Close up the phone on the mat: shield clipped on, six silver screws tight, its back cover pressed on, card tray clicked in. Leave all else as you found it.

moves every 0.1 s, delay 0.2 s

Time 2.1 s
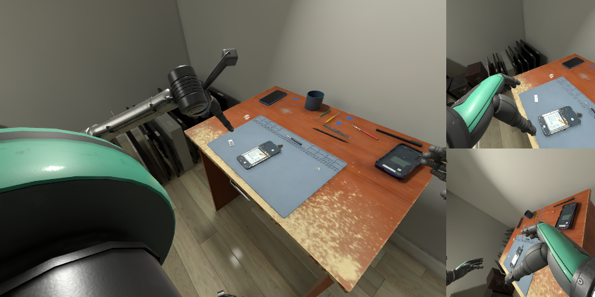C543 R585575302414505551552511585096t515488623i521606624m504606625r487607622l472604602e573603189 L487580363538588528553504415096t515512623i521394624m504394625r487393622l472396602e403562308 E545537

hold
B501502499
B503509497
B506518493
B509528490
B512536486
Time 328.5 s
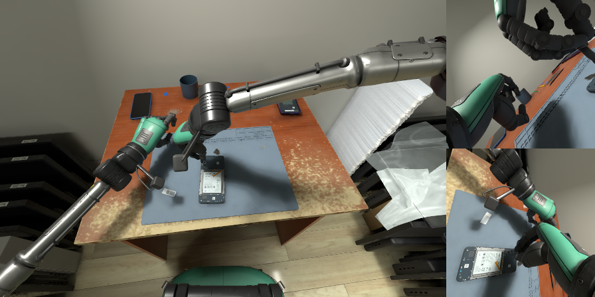C552 R485599320524597506418517554000t515536625i521547622m504552623r491533567l481534562e573518296 L462605350525564573463576447011t517471606i518435608m507456574r490460566l479461560e402586228 E500544

R500499500500507500500
hold
hold
R500500500
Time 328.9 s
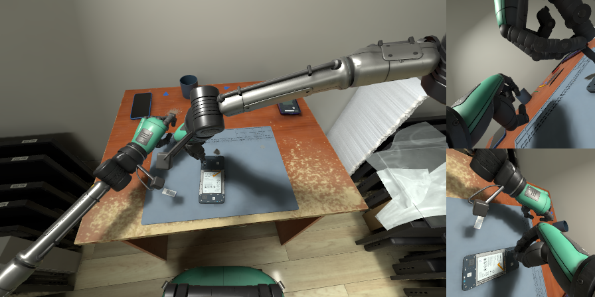C552 R485599320525597503425517564000t515536625i521547622m504552623r491533567l481534562e571518296 L462605350525564573463576447011t517471606i518435608m507456574r490460566l479461560e402586228 E500544

hold
hold
hold
hold
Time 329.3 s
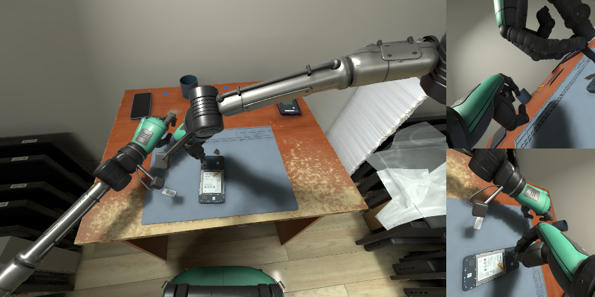C552 R485599321525597503425517563000t515536625i521547622m504552623r491533567l481534562e571518296 L462605350525564573463576447011t517471606i518435608m507456574r490460566l479461560e402586228 E500544

hold
hold
hold
hold
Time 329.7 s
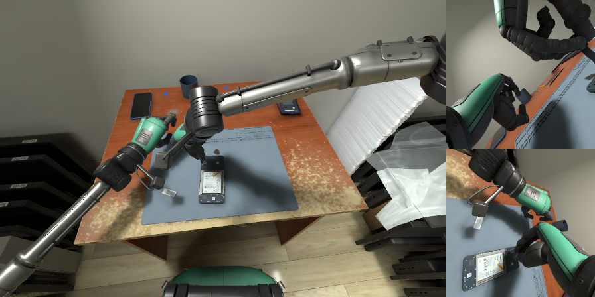C552 R485599321525597503425517563000t515536625i521547622m504552623r491533567l481534562e571518296 L462605350525564573463576447011t517471606i518435608m507456574r490460566l479461560e402586228 E500544

hold
hold
hold
hold
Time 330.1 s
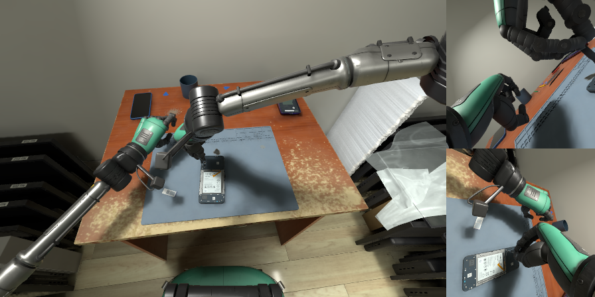C552 R485599321525597503425517563000t515536625i521547622m504552623r491533567l481534562e571518296 L462605350525564573463576447011t517471606i518435608m507456574r490460566l479461560e402586228 E500544

hold
R500500500500501500500
R500500500500504500500
R500500501500509500500
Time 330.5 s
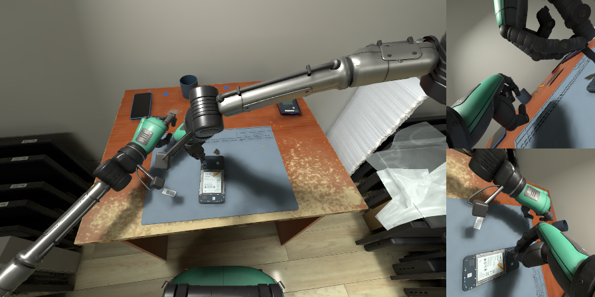C552 R485599321525597503425517563000t515536625i521547622m504552623r491533567l481534562e571518296 L462605350525564573463576447011t517471606i518435608m507456574r490460566l479461560e402586228 E500544

R499499501500513500500
R499499501500516500500
R499499501500518500500e489499502
R500500501500519500500
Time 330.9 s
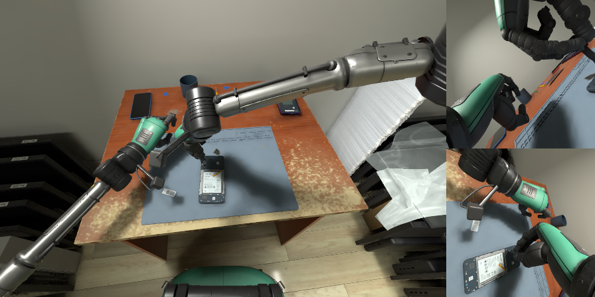C552 R485599321525597499434517573000t515536625i521547622m504552623r491533567l481534562e569518297 L462605350525564573463576447011t517471606i518435608m507456574r490460566l479461560e402586228 E500544

R500500501500518500500
R500499501500518500500
R500499501500518499500
R500500501500518499500e487500501
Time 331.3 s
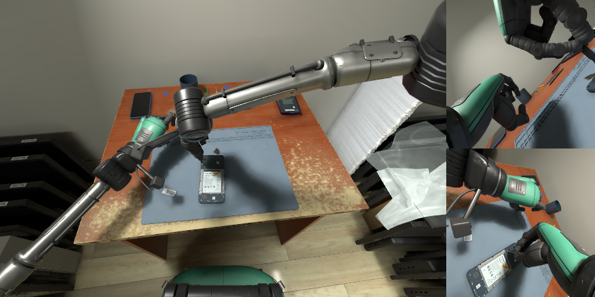C553 R485598321523597492457517589000t515536625i521547622m504552623r491533567l481534562e565518297 L462605350525564573463576447011t517471606i518435608m507456574r490460566l479461560e402586228 E500544

R500500502500518500500
R500500502500518500500
R500500501500518500500
R500499501500518500500
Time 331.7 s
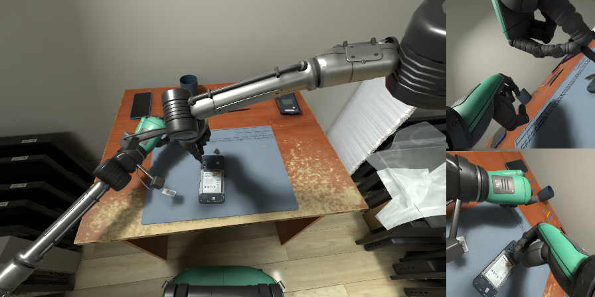C553 R485599322521597487481518597000t515536625i521547622m504552623r491533567l481534562e560519298 L462605350525564573463576447011t517471606i518435608m507456574r490460566l479461560e402586228 E500544

R500499501500518500500
R501500501500518500500e489501500
R501500501500515499500
R501499501500512499500
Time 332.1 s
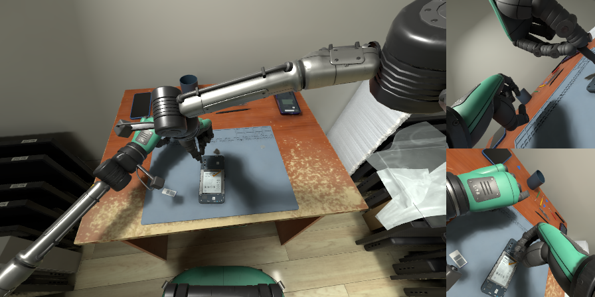C552 R485599322517597482506518598000t515536625i521547622m504552623r491533567l481534562e556521298 L462605350525564573463576447011t517471606i518435608m507456574r490460566l479461560e402586228 E500544

R500500500500507500500
hold
hold
hold
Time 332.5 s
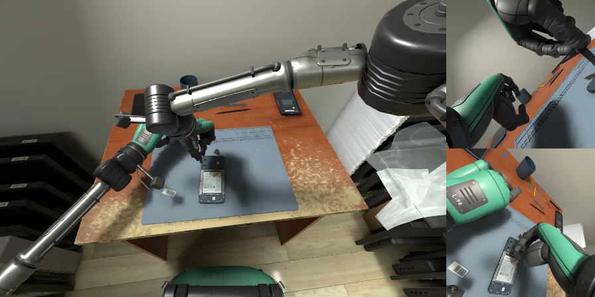C552 R485599322515597480518517597000t515536625i521547622m504552623r491533567l481534562e554521298 L462605350525564573463576447011t517471606i518435608m507456574r490460566l479461560e402586228 E500544

hold
hold
hold
hold
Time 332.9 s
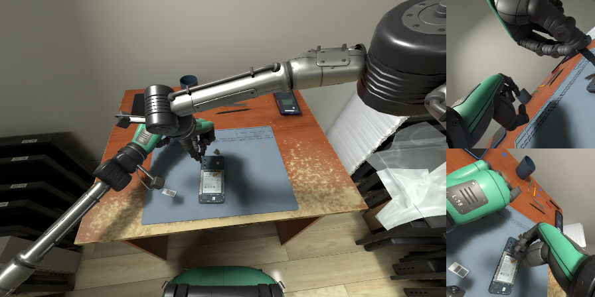C552 R485599322515597480517517597000t515536625i521547622m504552623r491533567l481534562e554521298 L462605350525564573463576447011t517471606i518435608m507456574r490460566l479461560e402586228 E500544

hold
hold
hold
hold
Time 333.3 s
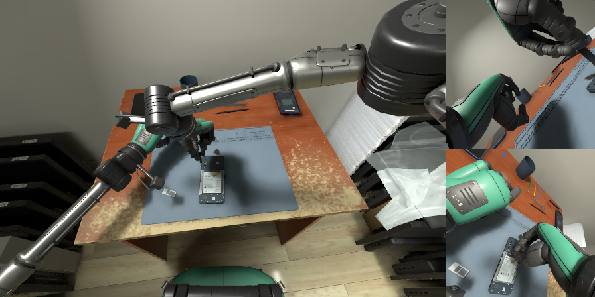C552 R485599322515597480517517597000t515536625i521547622m504552623r491533567l481534562e554521298 L462605350525564573463576447011t517471606i518435608m507456574r490460566l479461560e402586228 E500544

R501499500500501500500
R501498500
R501497500500498500500
R500497499500492500500
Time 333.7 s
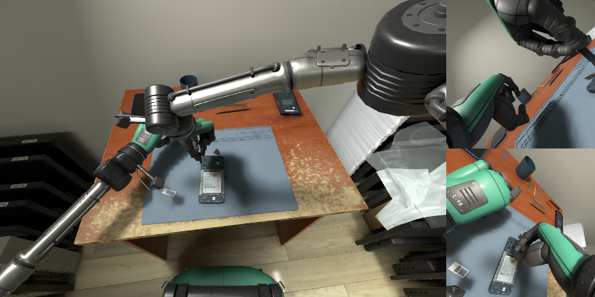C552 R485599322515597480518517597000t515536625i521547622m504552623r491533567l481534562e554521298 L462605350525564573463576447011t517471606i518435608m507456574r490460566l479461560e402586228 E500544

R499498498500482500500
R499499498500471500500
R500499497500459500500e524491498
R500500496500451500500
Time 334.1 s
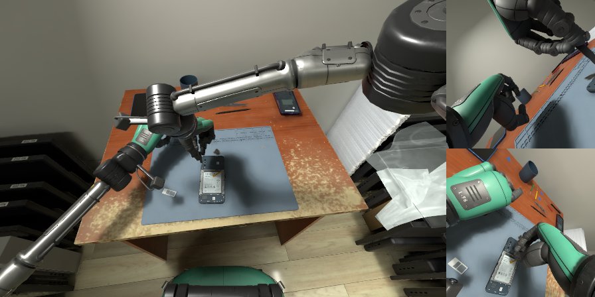C552 R485598322518597483502517598000t515536625i521547622m504552623r491533567l481534562e558520298 L462605350525564573463576447011t517471606i518435608m507456574r490460566l479461560e402586228 E500544

R501499496500446500500e532493496
R501500496500445501500e532497495
R502500496500445501500e530497494
R502499497500446501500e525499494
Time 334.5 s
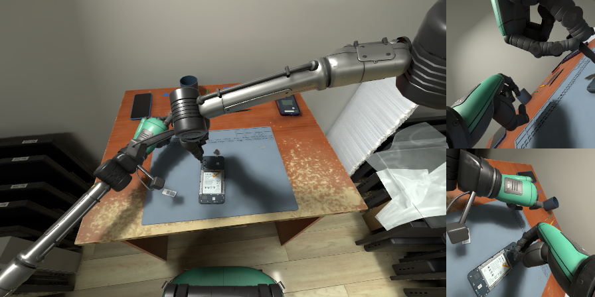C552 R485598321526597498439518577000t515536625i521547622m504552623r491533567l481534562e570518297 L462606350525564573463576447011t517471606i518435608m507456574r490460566l479461560e402586228 E500544

R503500497500448500500
R503499498500450501500
R503500499500452501500
R503500500500452501500e507530500
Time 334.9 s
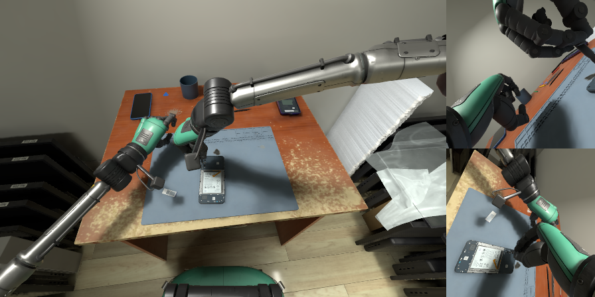C552 R486598320521597516403518516000t515536625i521547622m504552623r491533567l481534562e578519295 L462605350525564573463576447011t517471606i518435608m507456574r490460566l479461560e402586228 E500544

R503500500500450500500
R504500500500447500500
R503500501500445500500
R503501501500445500500
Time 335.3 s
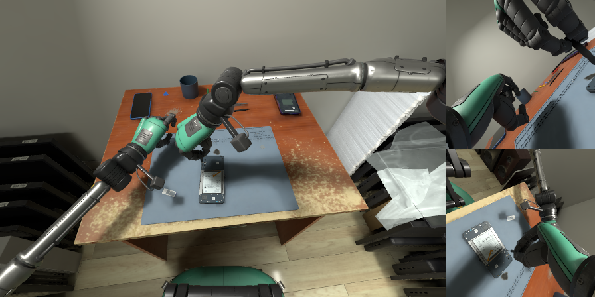C552 R487598320506597525414517452000t515536625i521547622m504552623r491533567l481534562e578530295 L462605350525564573463576446011t517471606i518435608m507456574r490460566l479461560e402586228 E500544

R502500502500448500500e470508506
R502500502500456500500
R502499502501470500500
R501500500501488499500
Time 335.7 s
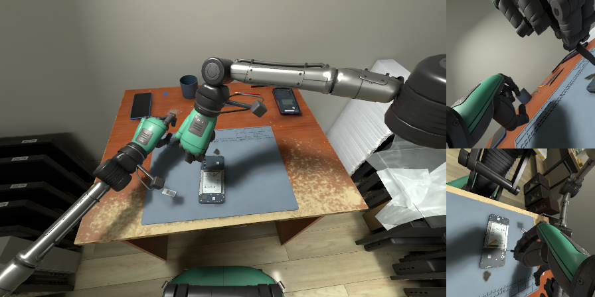C552 R487598321487597522468517407000t515536625i521547622m504552623r491533567l481534562e568534297 L462605350525564573463576447011t517471606i518435608m507456574r490460566l479461560e402586228 E500544

R500500500501501499500
R500501500500507499500
R500501500500507500500
R500500500500507500500
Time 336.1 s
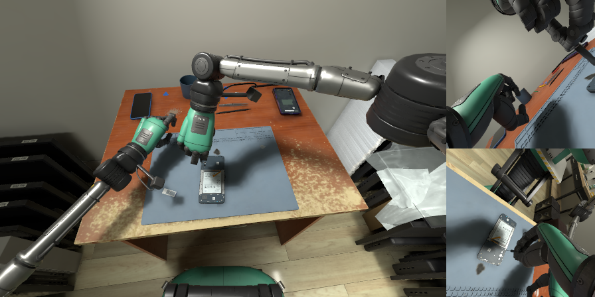C552 R487598321485597520483517403000t515536625i521547622m504552623r491533567l481534562e567535297 L462605350525564573463576447011t517471606i518435608m507456574r490460566l479461560e402586228 E500544

R500500499500505500500
R500500499500503500500
hold
hold
